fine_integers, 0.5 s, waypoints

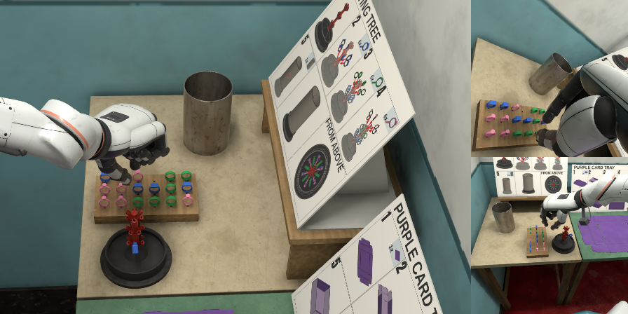R 587 -6 156, 21 3 -98, 85 50 19, 2, tips 21 50 177, 23 83 178, 9 62 106, -14 57 94, -30 55 85. Base. Camera 134 -906 1157, 44 57 -69, 83 -56 6
58724,-573,15635,14867,25708,1923,177,2145,4953,17661,2279,8315,17785,880,6204,10565,-1385,5743,9387,-3036,5539,8471,0,0,0

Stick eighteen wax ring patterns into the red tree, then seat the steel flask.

62573,4429,9128,7767,26744,-84,171,2149,4923,17688,2266,8372,17793,875,6186,10579,-1388,5745,9421,-3007,5541,8479,-16,-7,0
